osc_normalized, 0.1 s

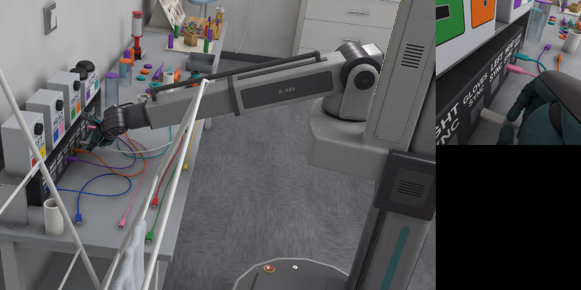R 820 132 29, 48 11 -87, 25 -97 1, 0, tips 17 36 104, 19 57 103, 7 36 86, -9 32 79, -18 32 70. Base. Camera 61 1417 874, 22 -85 -48, -95 -30 10

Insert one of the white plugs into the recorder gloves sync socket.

[0.004, 0.000, 0.000, 0.000, 0.000, 0.000, 1.00, 0.000, 0.009, 0.000, 0.001, -0.007, -0.002, 0.000, 0.000, 0.000, 0.000, 0.000, 0.000, 0.000, 0.000, 0.000, 0.000, 0.000, 0.000]
